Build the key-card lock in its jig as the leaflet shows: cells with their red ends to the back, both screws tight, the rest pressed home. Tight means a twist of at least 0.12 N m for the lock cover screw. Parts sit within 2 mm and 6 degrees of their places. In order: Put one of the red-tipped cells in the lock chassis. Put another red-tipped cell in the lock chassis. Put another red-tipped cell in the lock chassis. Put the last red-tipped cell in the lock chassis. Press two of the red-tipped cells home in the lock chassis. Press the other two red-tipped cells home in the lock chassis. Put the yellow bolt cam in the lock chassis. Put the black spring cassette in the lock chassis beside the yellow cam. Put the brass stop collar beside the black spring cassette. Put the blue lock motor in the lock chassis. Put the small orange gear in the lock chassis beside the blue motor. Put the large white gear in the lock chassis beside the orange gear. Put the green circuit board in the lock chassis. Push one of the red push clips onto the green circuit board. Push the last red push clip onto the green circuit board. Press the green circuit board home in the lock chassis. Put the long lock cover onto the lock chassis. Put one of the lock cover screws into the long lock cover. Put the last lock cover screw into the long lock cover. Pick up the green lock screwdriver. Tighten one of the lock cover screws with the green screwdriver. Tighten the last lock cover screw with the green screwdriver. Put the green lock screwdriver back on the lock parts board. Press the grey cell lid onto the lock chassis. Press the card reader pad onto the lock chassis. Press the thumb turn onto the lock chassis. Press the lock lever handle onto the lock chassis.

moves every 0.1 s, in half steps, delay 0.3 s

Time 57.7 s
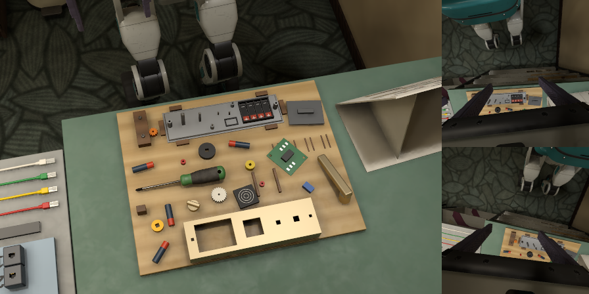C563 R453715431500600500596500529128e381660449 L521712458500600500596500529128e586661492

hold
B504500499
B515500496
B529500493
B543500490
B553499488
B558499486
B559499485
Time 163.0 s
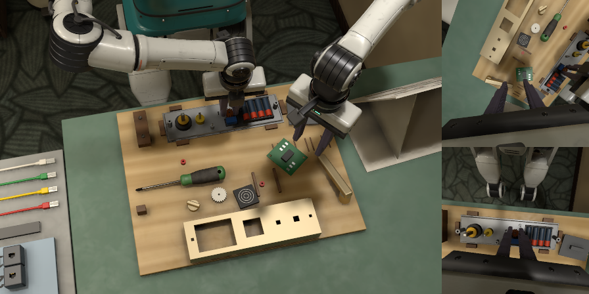C563 R514770409497599514599500516018e445681390 L555740372500600500421500562044e597669434

hold
hold
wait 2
R500490500
R499478498
R498464494500502500500
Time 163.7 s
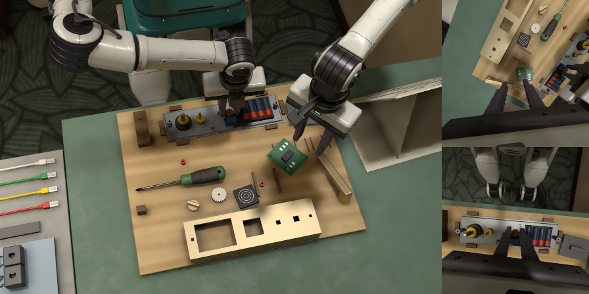C563 R514770409497599514599500516024e445681390 L555740372500600500421500562044e598669434

R498456486498508501521
R496462463498516501500
R495474439496526499500
R488488411494538500500e477486499
R485498396492546501500
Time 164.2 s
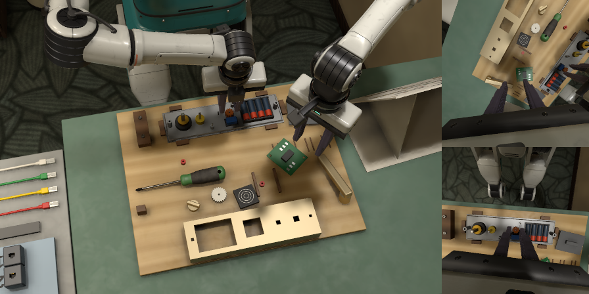C563 R514762407498599513599500512024e442676390 L555740372500600500421500562044e598669434

R486502387492550501500
R483506385491550503500
R484504387491548503500
R485504397492544503500
R487504416492536503500
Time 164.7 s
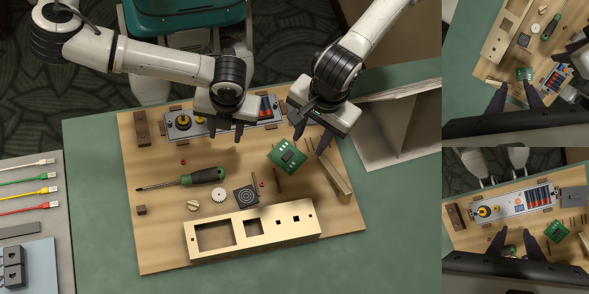C563 R511760380502600507596500472045e438676389 L555740372500600500421500562044e598669434

R491504434492528503500
R494502456494520502500
R496500474496512501500
R500500487
hold
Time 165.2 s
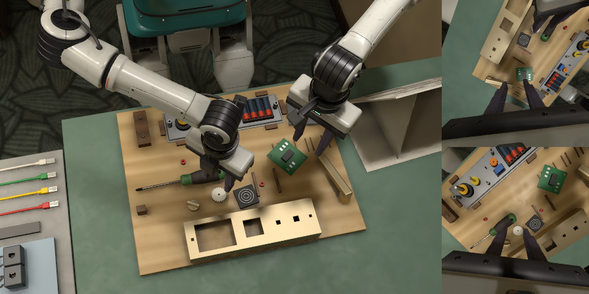C563 R508761357500600501581500441045e442678389 L555740372500600500421500562044e598669434

R500502500500500500500
hold
hold
hold
R501506502
R501516502
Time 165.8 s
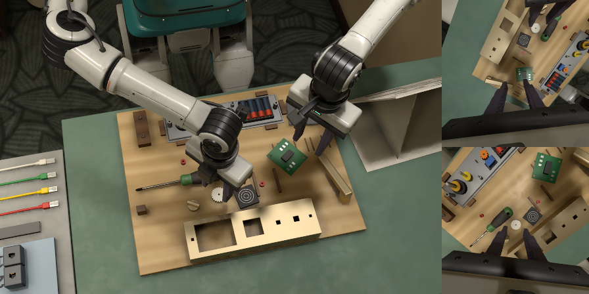C563 R507761354500600500578500438045e443679389 L555740372500600500421500562044e598669434

R500528500
R502534499
R502532499
R500528500
R500520500
R500516500
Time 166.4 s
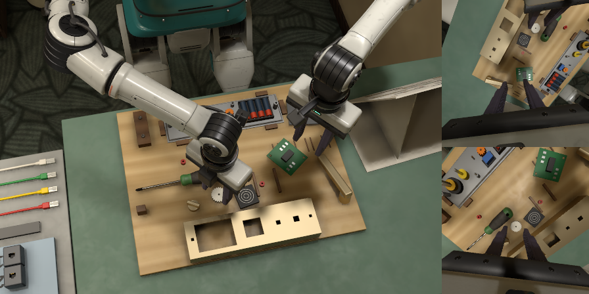C563 R508767355500600500578500438045e443683389 L555740372500600500421500562044e598669434

R500510500
R500506500
hold
hold
hold
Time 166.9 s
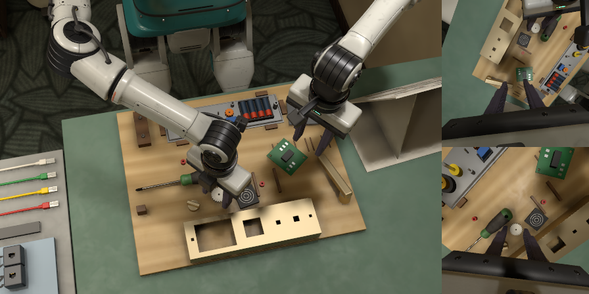C563 R508772355500600500578500438045e444685389 L555740372500600500421500562044e598669434

R500500500500500500479
hold
hold
hold
hold
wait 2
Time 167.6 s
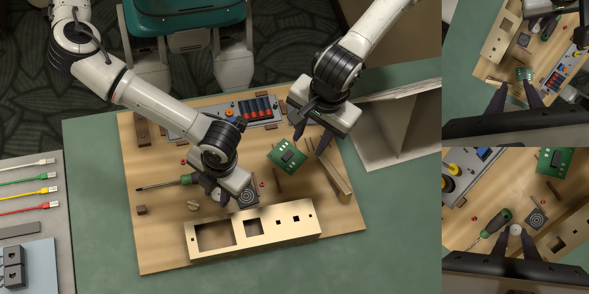C563 R508772355500600500578500438032e444685389 L555740372500600500421500562044e598669434

R500500500500500500490
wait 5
R500486500e503484501
R500468500
R500446500
R499432504500502500500
R499434517500510500500
R501450535500520500500
R500474563503534501500
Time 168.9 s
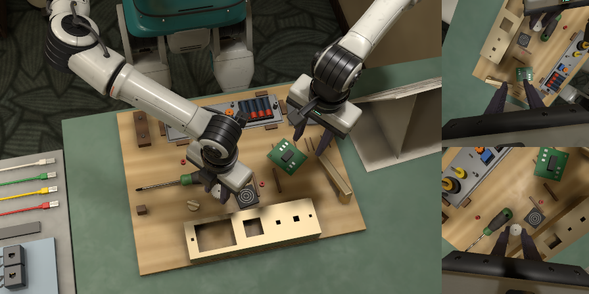C563 R508761355500600500578500437032e443678390 L555740372500600500421500562044e598669434

R499496587503548501500
R498510604500558500500
R499518612500564500500e488468508
R498522616502566499500e501468510
R500522616504566499500e512470511
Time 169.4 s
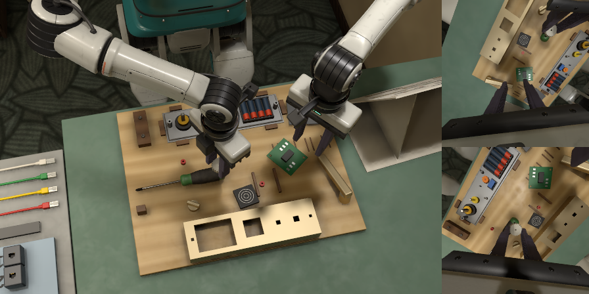C563 R507756374500600499551499414032e437669391 L555740372500600500421500562044e598669434

R499522606502560499500
R500520589502552499500
R500520563502538499500
R500518538502522499500
R500516519503510501500
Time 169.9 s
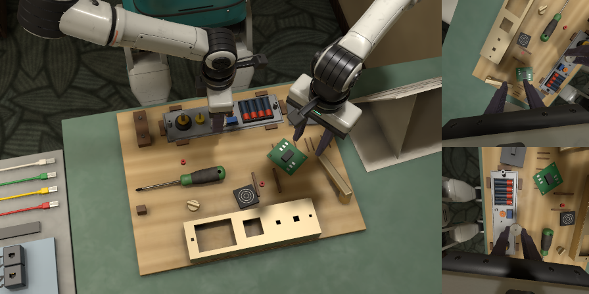C563 R507761403500600499496499400032e440661394 L555740372500600500421500562044e598669434

R500514506
R500510500500500500500
hold
R500502500
hold
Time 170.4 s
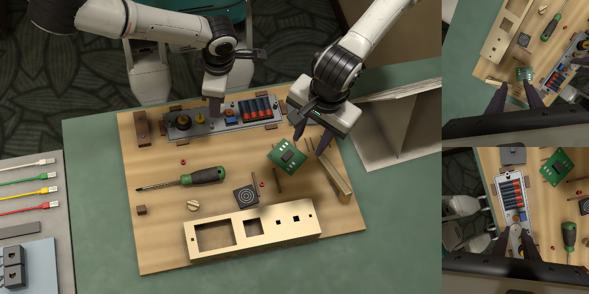C563 R507765408499600500486500401032e443662394 L555740372500600500421500562044e598669434

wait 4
R499502498
R501506497
R502510499
R500512500
R500512500
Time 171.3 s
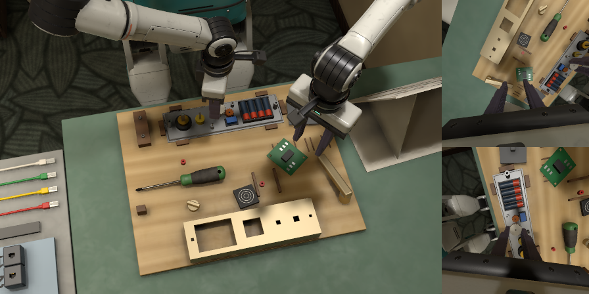C563 R507767408500600500486500401032e443662394 L555740372500600500421500562044e598669434

R500510500
R500506500
hold
hold
R500504500
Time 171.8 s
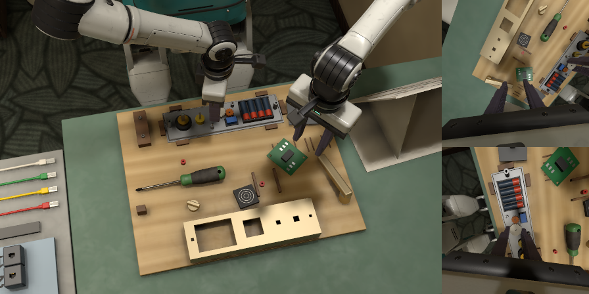C563 R507769408500600500486500401032e444664393 L555740372500600500421500562044e598669434

R500506500
R500508500
R499510498
R499508498
R500508500
hold
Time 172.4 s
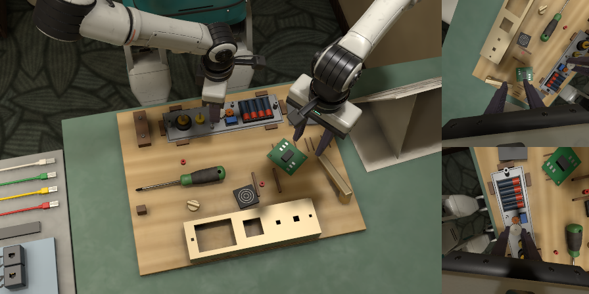C563 R507770408500600500486500401032e444664393 L555740372500600500421500562044e598669434

hold
R500504500
R500502500500500500510
R500500500500500500506
hold
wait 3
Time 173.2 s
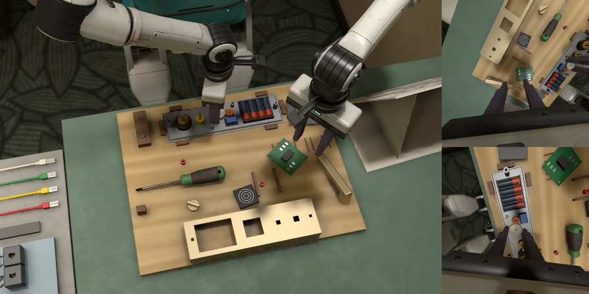C563 R507770408500600500486500401040e444664393 L555740372500600500421500562044e598669434

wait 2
R500490500 L496516506500502500481
R500476500 L490534514503504501500
R493460498 L482556523503506501500
R483452499500502500500 L478570528503506501500
R463452497500508500500 L480568528504506501500
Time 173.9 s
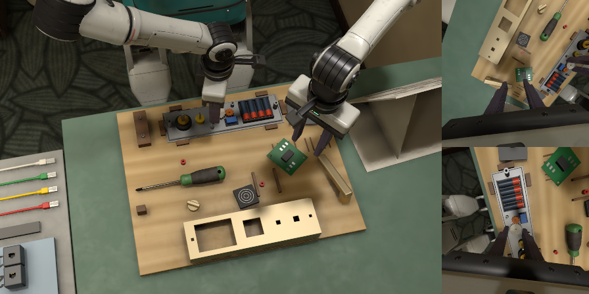C563 R507768408500600500486500401038e443663394 L553744374500600501422499563032e598671434

R440456497500510500477e435464513 L484552522504506501500
R416464494500514500500 L488534515
R401470493501516502500 L492522509
R393472493501518502500
R390472492501518502500
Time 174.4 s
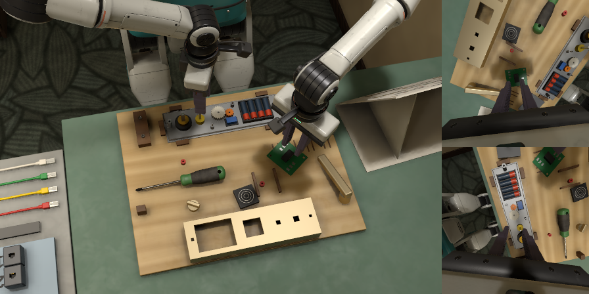C563 R494756407501600499478499402029e427654396 L549759380499600504426497567025e598677432

R390472492501518502500e382496550 L500500500
R390474492501518502500e383504560
R391472494501518502500e381522567
R391472494501518502500e381550569
R394474493501516502500e395566570
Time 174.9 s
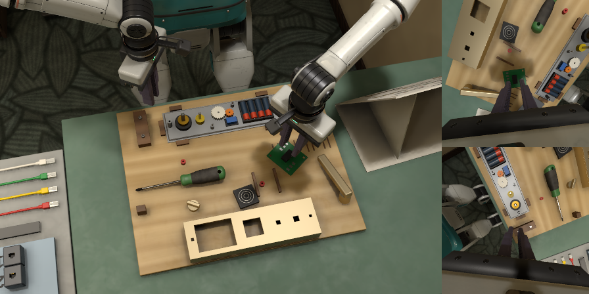C563 R464748404501600499462500407015e394653408 L548761380499600504426497567025e598678432

R401476493501516504500e411572569
R416480494501514504500
R433486495501510504500
R454490496501506504500 L500500500500502500500
R472494497501504504500
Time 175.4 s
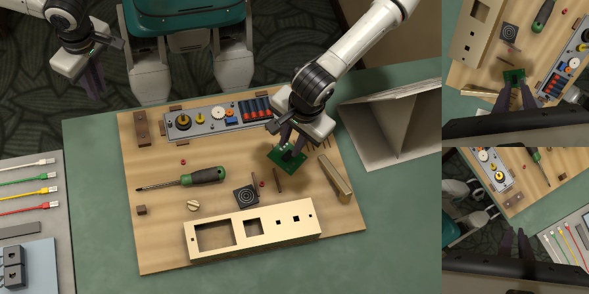C563 R438741403501600500449501414015e366670427 L548761380499600504426497567025e598678432

hold
hold
hold
R498500501
hold
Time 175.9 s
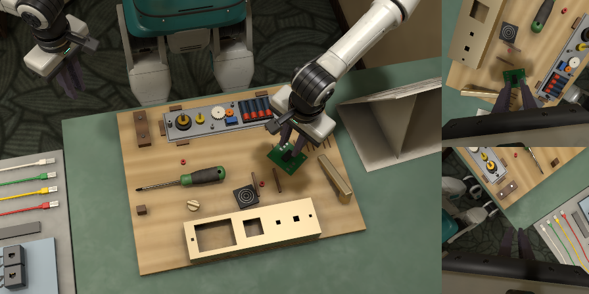C563 R431739402500600500446500416015e362674432 L548761380499600504426497568025e598678432

L500508500
L500516500
L500528500
L500534500500498500500
L502532499
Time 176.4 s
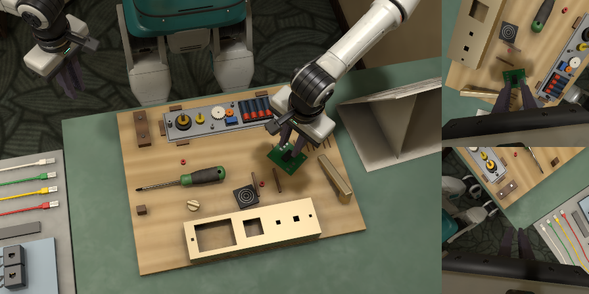C563 R431739402500600500446500416015e362675432 L548762381499600504426497568025e598679432

L500526500
L500520500
L500516500e497502497
L500512500e497496499
L499506498e497502497
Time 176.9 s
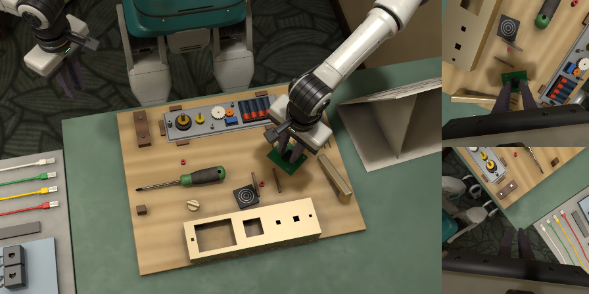C563 R431739402500600500446500416015e362674432 L548770381499600504426497567025e598683431

L500502500e500502500
hold
hold
hold
L500500500500500500483
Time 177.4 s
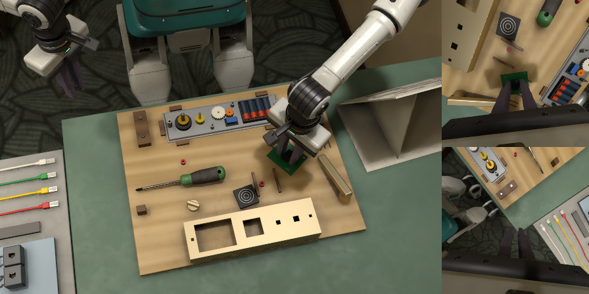C563 R431740402500600500446500416015e362675432 L548772381499600504426497567025e597682431

hold
hold
hold
hold
hold
L500496500
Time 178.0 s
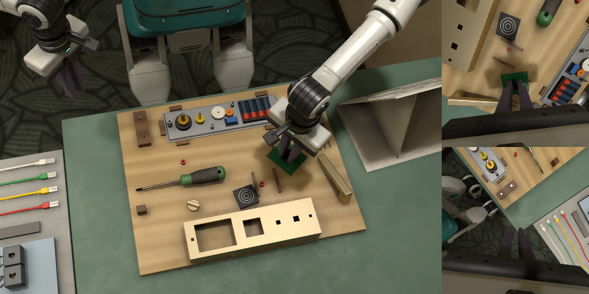C563 R431739402500600500446500416015e362675432 L548772381499600504426497567015e597682431

L500492500
L495486504500496500500
L486482509500490500500
L469478521500478500500
L448478534500464500500
L430478548497450499500
L416478557497440499500
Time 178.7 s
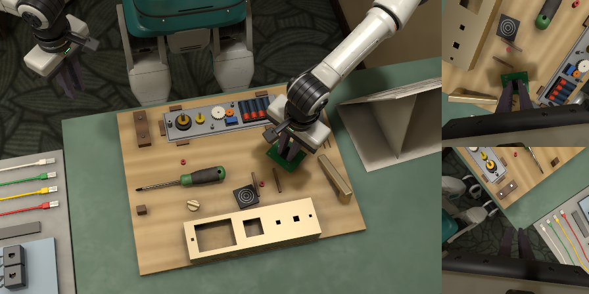C563 R431739402500600500446500416015e362675432 L546769382499600504422497562015e597680431

L407478564497434499500
L409478564499432498500
L420482558500438500500e448470477
L432488548500448500500
L452498535500464500500
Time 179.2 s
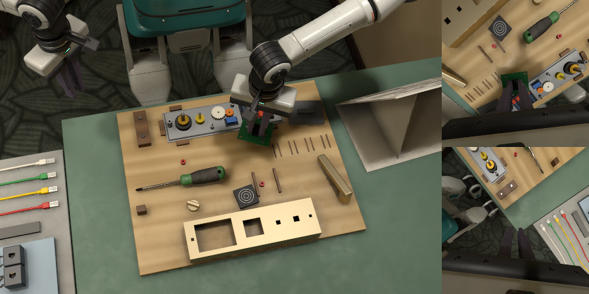C563 R431739402500600500446500416015e362675432 L525762396500600500401499515015e589673426

L471504520500478500500
L488510508
L496512501
L500508500
L500504500
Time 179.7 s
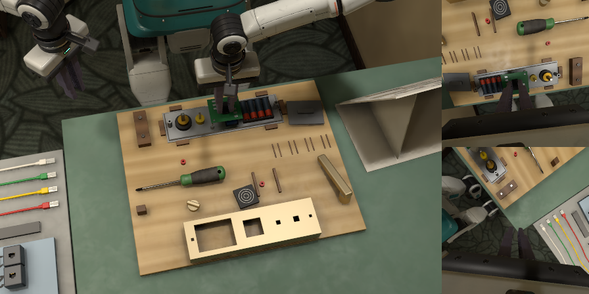C563 R431739402500600500446500416015e362674432 L511761406500600500402500479015e580670422

hold
hold
hold
hold
hold
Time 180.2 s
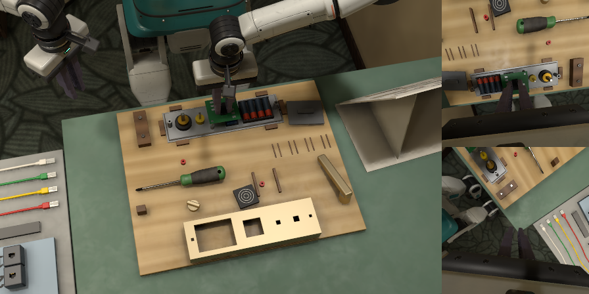C563 R431739402500600500446500416015e362675432 L511763406500600500402500479015e580671422

L500502500
L500504500
L500506500500498500500
L500508500
L500510500
L500512500
L500510500
L500506500
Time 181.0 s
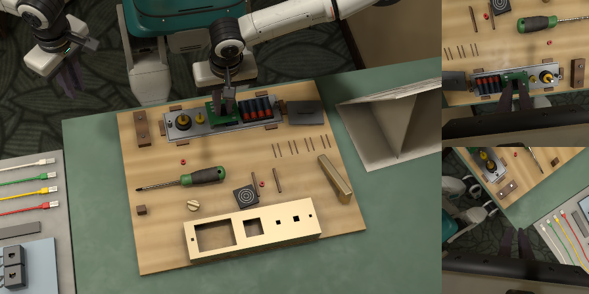C563 R431739402500600500446500416015e362675432 L511764406500600500402500478015e580672422

hold
L500502500
hold
L500500500
hold
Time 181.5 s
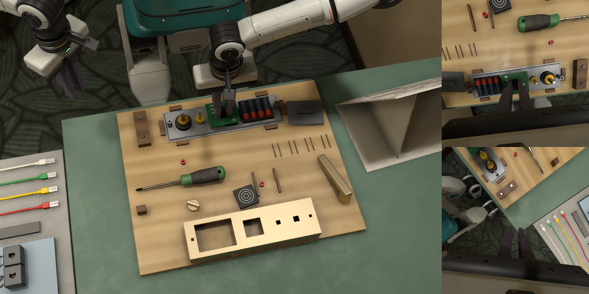C563 R431739402500600500446500416015e362675432 L511766406500600500402500478015e579673422

L500502500
L500504500
L500508500
L500510500
L500508500
L500508500
hold
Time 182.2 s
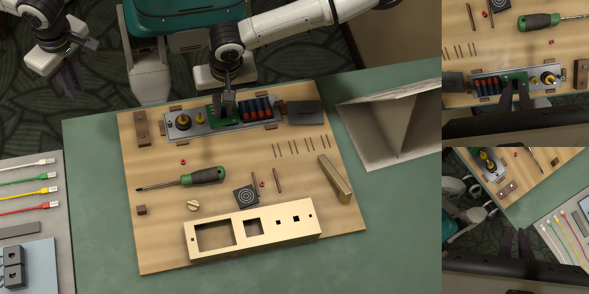C563 R431739402500600500446500416015e362674432 L511767406500600500402500478015e579673421

hold
L500504500
L500502500500500500510
L500500500500500500506
hold
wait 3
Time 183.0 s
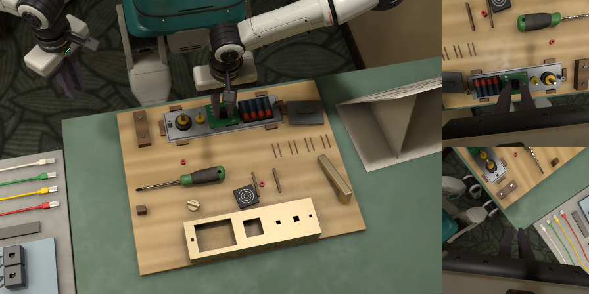C563 R431739402500600500446500416015e362675432 L511767406500600500402500478025e579673421

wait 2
L500496500
L500490500
L497480497500496500500
L492476490500492500500
L481478475500482500500
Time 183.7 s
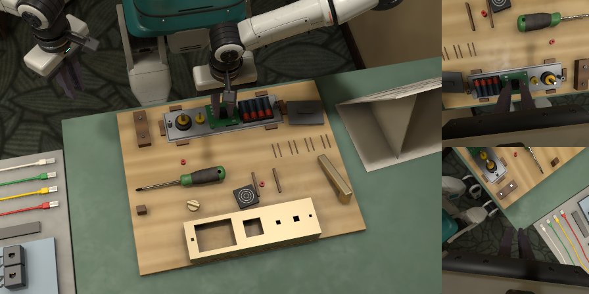C563 R431739402500600500446500416015e362675432 L511767406500600500402500478021e579673421

L467484458500468500500
L452490438500454500500
L441496425500444500500
L439500423500442500500
L442500426500444500500
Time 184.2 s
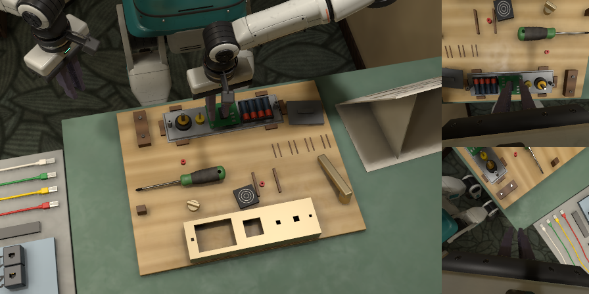C563 R431739402500600500446500416015e362674432 L505761399500600500408500460021e572672419

L452500438498454501500
L463500451498464501500
L477500468498474501500
L487500481498486501500
L494502489498494501500
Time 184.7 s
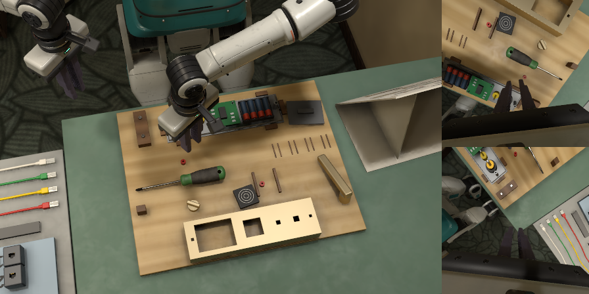C563 R431739402500600500446500416015e362674432 L491761380500600501438501422021e553676414

hold
L498500501
hold
hold
hold
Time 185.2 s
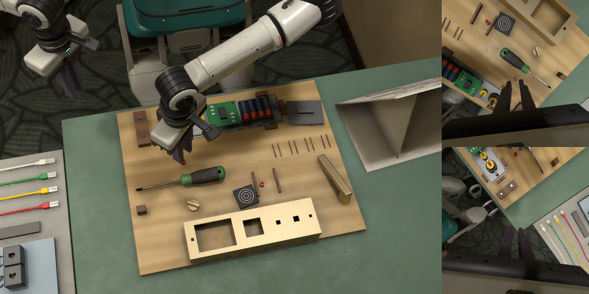C563 R431739402500600500446500416015e362675432 L488761376500600501446500416021e550677414

L502508499
L500518500
L500528500
L500534500
L498534501
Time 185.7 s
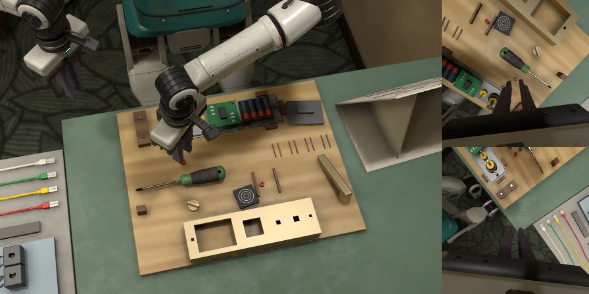C563 R431739402500600500446500416015e362675432 L488763376500600500446500416021e550678414

L499528503
L500520500497500499500
L500516500
L500510500
L500506500
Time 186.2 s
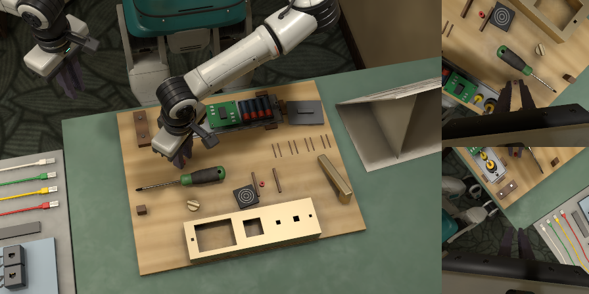C563 R431739402500600500446500416015e362675432 L488771376500600500446500416021e549682413

hold
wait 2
L502500499500500500479
hold
L500500500
hold
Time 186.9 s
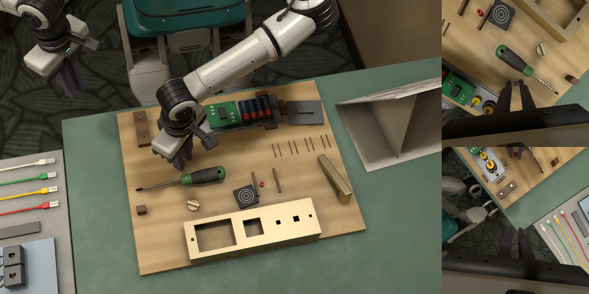C563 R431739402500600500446500416015e362675432 L488772376500600499446500416021e549683413

hold
hold
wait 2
L500496500
L500492500
L503486503
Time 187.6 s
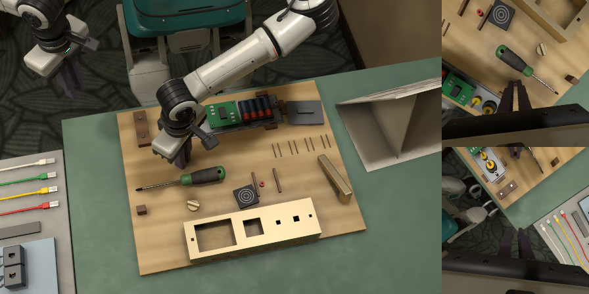C563 R431739402500600500446500416015e362675432 L488772376500600500446500416011e549683413

L508482510
L519478525
L533474542
L547470558
L554468569
